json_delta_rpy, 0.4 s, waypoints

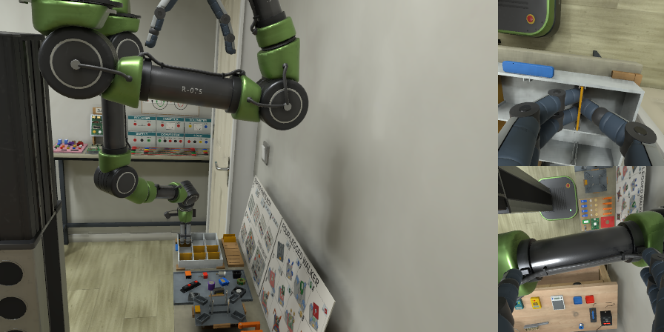R 273 -205 1618, 0 0 -100, 100 0 0, 126, tips 0 -75 146, 12 74 147, -12 74 147. L 305 486 833, 1 -9 -100, -2 100 -9, 0, tips 0 6 144, 12 -7 146, -12 -7 146. Base. Camera 235 -981 1625, 20 93 -30, 98 -18 8

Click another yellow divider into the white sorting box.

{"right": {"position": {"x": 1.8, "y": 3.2, "z": 0.4}, "rotation": {"roll": -0.1, "pitch": 0.0, "yaw": 0.0}}, "left": {"position": {"x": 0.1, "y": -0.5, "z": 4.3}, "rotation": {"roll": -0.3, "pitch": 0.1, "yaw": 0.0}, "grip": 0.02, "thumb": {"thumb_x": 0.0, "thumb_y": 4.5, "thumb_z": 0.3}, "index": {"index_x": 0.0, "index_y": -3.4, "index_z": 0.3}, "middle": {"middle_x": 0.0, "middle_y": -3.5, "middle_z": 0.2}}, "base": {"forward": 0.1, "left": -0.1, "turn_left": 0.0}}
